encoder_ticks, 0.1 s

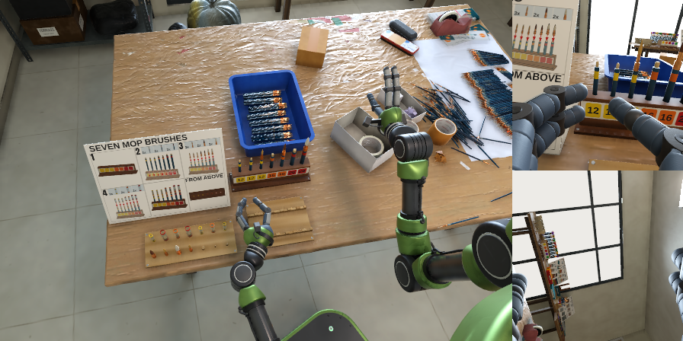R joints 25 5 131 0 -70 0, 598 -462 1160, 88 -41 26, -23 11 97, 126, tips 0 -75 146, 12 74 147, -12 74 147. L joints -12 -6 96 89 -50 0, 593 3 904, 93 -37 -1, -37 -93 -1, 20, tips 0 19 146, 12 -18 146, -12 -18 147. Torso joints 583. Base. Camera 195 296 1912, 41 -32 -85, -57 -82 3
2333,2100,3536,2050,1249,2046,126,0,-75,146,12,74,147,-12,74,147,1914,1975,3140,3066,1480,2048,20,0,19,146,12,-18,146,-12,-18,147,583,0,0,2048

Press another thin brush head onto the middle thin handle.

2332,2100,3536,2049,1249,2047,126,0,-75,146,12,74,147,-12,74,147,2041,1945,3147,3085,1375,2019,19,0,18,146,12,-18,146,-12,-19,147,583,0,0,2048
